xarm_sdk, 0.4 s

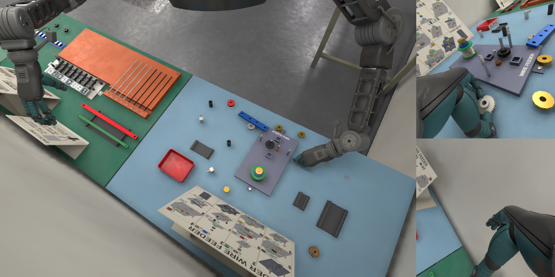R 405 -467 411, 0 0 -100, 100 0 0, 96, tips 15 -12 123, 21 106 124, 4 106 125, -13 107 122. L 405 345 -2, -18 -8 -98, -43 90 0, 18, tips 17 -23 107, 17 -68 107, 6 -43 71, -10 -40 62. Base. Camera 751 64 974, -40 -12 -91, -6 99 -10
right.set_servo_cartesian([405.0, -466.6, 411.1, 180.0, 0.0, 90.1])
right.set_gripper_position(850)
right.move_thumb(14.9, -12.0, 123.1)
right.move_index(21.1, 105.6, 124.2)
right.move_middle(3.9, 106.3, 125.3)
right.move_ring(-12.5, 106.7, 121.6)
left.set_servo_cartesian([405.1, 344.5, -1.8, 179.9, -11.5, -154.5])
left.set_gripper_position(157)
left.move_thumb(16.5, -22.8, 106.6)
left.move_index(17.3, -67.6, 107.3)
left.move_middle(6.1, -43.4, 70.8)
left.move_ring(-9.9, -40.3, 62.4)
base.move(0.0, 0.0, 0.0)

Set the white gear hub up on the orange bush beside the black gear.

right.set_servo_cartesian([405.0, -466.5, 411.1, 180.0, 0.0, 90.1])
left.set_servo_cartesian([402.0, 332.3, 70.4, 179.9, -11.5, -154.5])
left.set_gripper_position(22)
left.move_thumb(17.6, -29.1, 104.2)
left.move_index(18.6, -59.6, 104.3)
left.move_middle(6.1, -43.4, 65.8)
left.move_ring(-9.9, -40.8, 58.4)
base.move(0.0, -0.1, 0.0)
